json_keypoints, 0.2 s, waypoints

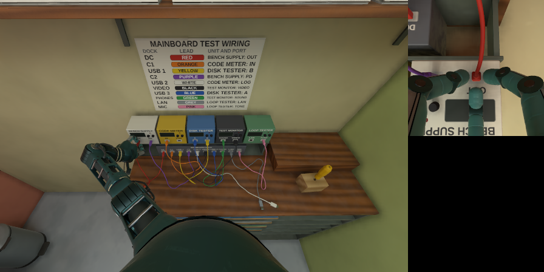R 598 340 162, 81 1 -58, 28 87 41, 18, tips 0 -18 152, 16 10 152, -13 7 151. Base. Head 0 50. Camera 107 0 814, 64 0 -77, 0 -100 0
{"arm": {"points": [500.2, 339.1, 232.0, 592.6, 323.7, 154.6, 603.3, 356.8, 170.2], "thumb": [0.0, -18.4, 151.9], "index": [16.5, 9.5, 152.1], "middle": [-12.7, 7.3, 151.0]}, "base": [0.0, 0.0, 0.000], "head": [0.001, 0.873]}

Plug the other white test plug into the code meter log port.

{"arm": {"points": [499.9, 339.5, 232.9, 591.8, 322.6, 154.8, 603.5, 358.6, 171.7], "thumb": [0.0, -20.0, 152.5], "index": [18.0, 9.9, 152.2], "middle": [-17.2, 10.0, 152.2]}, "head": [0.000, 0.871]}
